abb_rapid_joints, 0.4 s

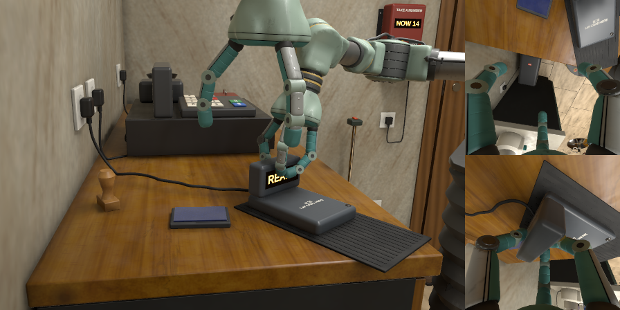R joints 92 -2 -83 83 -119 91 72, 474 186 73, 6 35 -93, -97 23 2, 26, tips 0 -35 146, 10 10 143, -9 10 143. L joints -12 130 17 110 -81 93 -93, 388 391 204, 3 1 -100, -4 -100 -1, 125, tips 0 71 147, 61 -35 147, -61 -35 147. Torso joints 321. Camera 123 822 298, 56 -78 -27, -81 -59 2
T_ROB_R: MoveAbsJ [91.5,-2.2,-82.6,83.3,-118.7,91.2,72.0], vmax, fine, tool0;
T_ROB_R: g_MoveTo 26.0;
T_ROB_R: Set_thumb [0.0,-35.4,146.2];
T_ROB_R: Set_index [9.7,9.8,142.8];
T_ROB_R: Set_middle [-9.2,10.3,142.8];
T_ROB_L: MoveAbsJ [-11.9,130.3,17.4,109.9,-81.0,92.6,-92.9], vmax, fine, tool0;
T_ROB_L: g_MoveTo 125.1;
T_ROB_L: Set_thumb [0.0,70.6,146.8];
T_ROB_L: Set_index [61.1,-35.2,146.9];
T_ROB_L: Set_middle [-61.2,-35.2,146.9];
Set_torso [320.9];

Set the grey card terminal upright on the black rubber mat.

T_ROB_R: MoveAbsJ [92.9,-1.8,-81.9,83.5,-117.7,92.2,71.6], vmax, fine, tool0;
T_ROB_R: g_MoveTo 35.2;
T_ROB_R: Set_thumb [0.0,-40.8,145.5];
T_ROB_R: Set_index [15.3,11.6,142.8];
T_ROB_R: Set_middle [-14.6,12.1,142.8];
T_ROB_L: MoveAbsJ [-27.3,131.9,25.2,101.0,-83.4,76.2,-98.0], vmax, fine, tool0;
T_ROB_L: g_MoveTo 98.5;
T_ROB_L: Set_thumb [0.0,61.3,147.0];
T_ROB_L: Set_index [46.9,-26.4,146.9];
T_ROB_L: Set_middle [-46.4,-26.4,146.9];
